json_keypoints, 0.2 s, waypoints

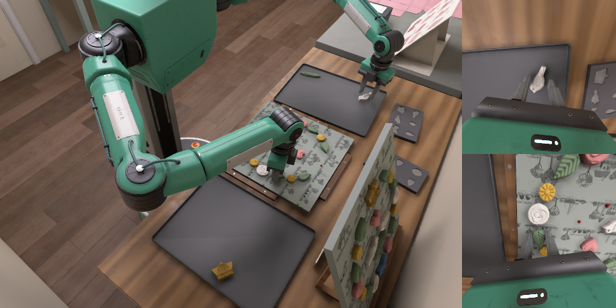R 570 -119 36, 0 0 -100, -27 96 0, 25. L 662 413 30, 0 0 -100, 98 -21 0, 38. Base. Camera 779 -651 810, -37 52 -77, 82 58 0
{"right": {"points": [569.4, -118.9, 156.4, 575.7, -140.5, 36.4, 563.8, -97.0, 36.4]}, "left": {"points": [661.8, 413.4, 149.7, 690.0, 407.3, 29.6, 633.2, 419.6, 29.7]}, "base": [0.0, 0.0, 0.000]}

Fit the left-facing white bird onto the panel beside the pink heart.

{"right": {"points": [569.2, -118.9, 148.6, 572.3, -128.6, 28.6, 566.8, -109.2, 28.6]}, "left": {"points": [661.8, 414.5, 137.7, 671.4, 411.2, 17.7, 651.8, 415.7, 17.7]}, "base": [0.2, 0.3, 0.000]}
